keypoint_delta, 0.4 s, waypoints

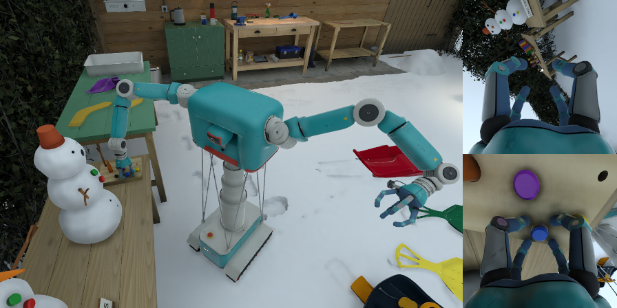R -591 985 1048, 0 100 -1, 97 0 -24, 47, tips 0 -30 123, 30 0 123, 0 30 122, -30 0 123. L 493 611 482, -82 42 -40, 22 86 45, 56, tips 0 34 123, 34 0 123, 0 -35 123, -35 0 123. Base. Camera 1028, 1 62 78, 100 -1 0

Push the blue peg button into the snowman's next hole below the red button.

R500500500522500494478500506t500513500i488500500m500489500r512500500 L500500500501504502499496498t500499500i500500500m500500500r499500500 B500500500
